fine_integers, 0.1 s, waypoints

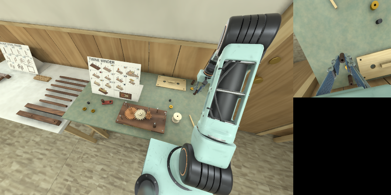R 570 -97 81, 0 0 -100, -3 100 0, 20. Base. Camera -10 154 692, 55 16 -82, 27 -96 0
57047,-9652,8125,-409,31366,-11,1966,0,0,0

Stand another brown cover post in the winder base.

55297,-7781,9627,48,31369,18,49,-39,31,1
